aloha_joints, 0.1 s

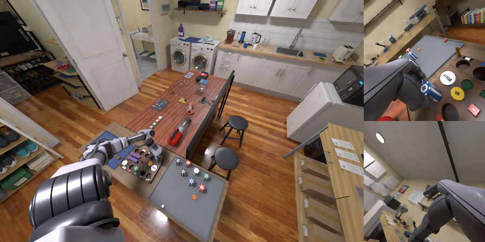R joints -52 32 129 -120 -32 141, 317 -250 429, 88 0 -47, 47 0 88, 96, tips 15 -12 123, 26 105 124, 5 106 125, -16 106 122, -40 102 103. L joints -14 50 68 97 -67 -106, 248 530 98, 0 0 -100, -35 94 0, 32, tips 16 -24 124, 23 -71 125, 5 -70 125, -12 -43 55, -28 -40 51. Torso joints 787. Base. Head 59 48. Camera 200 68 998, 34 57 -75, 86 -51 0
[-0.249, 0.869, 1.188, 1.702, -1.178, -1.857, 0.33, 0.016, -0.024, 0.124, 0.023, -0.071, 0.125, 0.005, -0.070, 0.125, -0.012, -0.043, 0.055, -0.028, -0.040, 0.051, -0.906, 0.552, 2.252, -2.099, -0.560, 2.467, 1.00, 0.015, -0.012, 0.123, 0.026, 0.105, 0.124, 0.005, 0.106, 0.125, -0.016, 0.106, 0.122, -0.040, 0.102, 0.103, 0.787, 0.000, 0.000, 0.000, 1.034, 0.841]

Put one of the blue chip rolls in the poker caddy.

[-0.238, 0.859, 1.172, 1.692, -1.183, -1.864, 0.18, 0.018, -0.041, 0.120, 0.022, -0.063, 0.123, 0.005, -0.062, 0.122, -0.012, -0.042, 0.056, -0.028, -0.040, 0.051, -0.906, 0.551, 2.252, -2.100, -0.559, 2.468, 1.00, 0.015, -0.012, 0.123, 0.026, 0.105, 0.124, 0.005, 0.106, 0.125, -0.016, 0.106, 0.122, -0.040, 0.102, 0.103, 0.787, 0.000, 0.000, 0.000, 1.031, 0.841]
